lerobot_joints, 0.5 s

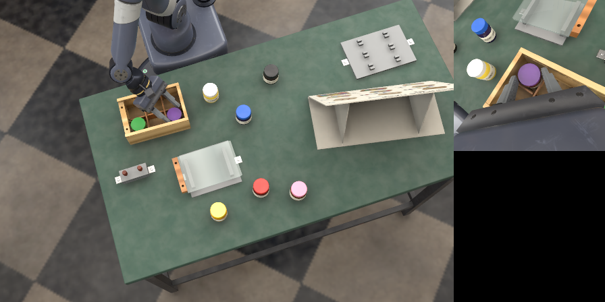R joints 43 21 123 59 51 50, 373 -88 71, 49 46 -74, 68 -74 0, 52. Torso joints 480. Base. Camera 1105 -55 1652, -32 6 -94, 31 95 -5
{"j1.pos": 43.0, "j2.pos": 21.2, "j3.pos": 122.6, "j4.pos": 58.9, "j5.pos": 51.1, "j6.pos": 49.6, "grip.pos": 47, "t1.pos": 480.0, "forward.pos": 0.0, "left.pos": 0.0, "turn_left.pos": 0.0}

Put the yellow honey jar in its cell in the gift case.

{"j1.pos": 37.2, "j2.pos": 20.4, "j3.pos": 109.3, "j4.pos": 46.1, "j5.pos": 60.0, "j6.pos": 71.4, "grip.pos": 62, "t1.pos": 480.0, "forward.pos": 0.0, "left.pos": -0.3, "turn_left.pos": 0.0}
